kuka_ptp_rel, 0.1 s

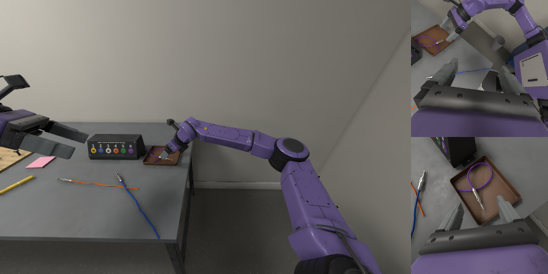R joints 102 42 84 87 72 63 -3, 670 -134 866, 54 35 -77, 54 -84 0, 77. L joints 122 38 82 66 122 109 -83, 531 115 1082, -16 -77 -62, -98 3 21, 94. Torso joints 544. Base. Camera 129 -42 1281, 74 -40 -54, -47 -88 0

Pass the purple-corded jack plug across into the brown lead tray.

R: PTP_REL {A1 2.21, A2 1.48, A3 0.23, A4 1.34, A5 0.91, A6 2.82, A7 -1.20}
R: GRIP(93.6)
